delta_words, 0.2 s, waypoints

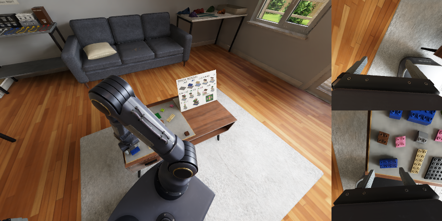R -221 737 278, 0 100 -1, 78 0 63, 70. L -626 646 -107, 0 100 0, 66 0 75, 110. Base. Head -49 50. Camera 1244, 0 77 64, 100 0 0

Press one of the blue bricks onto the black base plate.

R down 24 cw 2 L right 0 tipaway 0 B500501500
